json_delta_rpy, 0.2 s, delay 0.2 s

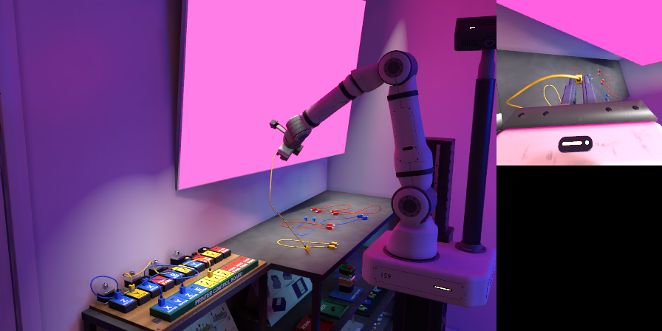R -73 -516 388, -61 -57 -55, -74 17 65, 11. Base. Camera 1444 295 654, -83 -53 -18, -54 84 0

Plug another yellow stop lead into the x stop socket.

{"arm": {"position": {"x": 33.7, "y": -19.0, "z": -8.3}, "rotation": {"roll": -2.8, "pitch": -3.1, "yaw": -6.7}, "grip": 0.00}}
